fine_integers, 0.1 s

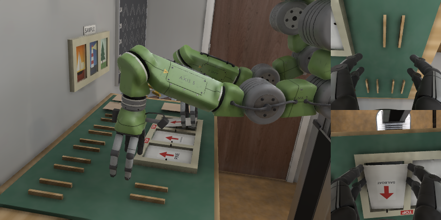R 386 -157 52, -18 5 -98, 3 100 5, 96, tips 18 -57 147, 18 56 147, -18 56 146, -18 -56 146. L 523 279 96, 7 0 -100, 0 100 0, 108, tips 18 62 147, 18 -61 147, -18 -62 147, -18 62 147. Base. Camera 352 924 489, 12 -93 -35, -99 -15 7
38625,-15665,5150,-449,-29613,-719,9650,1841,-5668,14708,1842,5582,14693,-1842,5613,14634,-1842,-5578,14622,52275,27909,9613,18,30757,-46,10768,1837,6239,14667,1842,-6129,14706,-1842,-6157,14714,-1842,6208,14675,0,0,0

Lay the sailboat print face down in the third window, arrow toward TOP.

38677,-15771,5099,-439,-29619,-729,8160,1841,-5344,14742,1842,4923,14773,-1842,4747,14708,-1842,-4590,14715,52272,27910,9611,19,30760,-47,10741,1837,6232,14671,1842,-6161,14699,-1842,-6124,14704,-1842,6238,14669,11,-6,-1
